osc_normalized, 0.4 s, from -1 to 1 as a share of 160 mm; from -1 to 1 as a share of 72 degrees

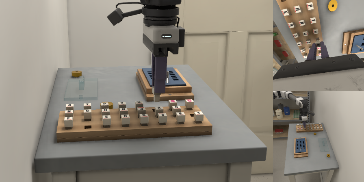R 643 -132 932, 1 -1 -100, -32 -95 1, 15. Base. Camera 1052 552 1168, -44 -84 -30, -88 47 0

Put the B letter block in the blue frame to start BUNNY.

[-0.256, -0.272, 0.158, -0.001, 0.003, 0.395, 0.99, 0.000, 0.000, 0.000]
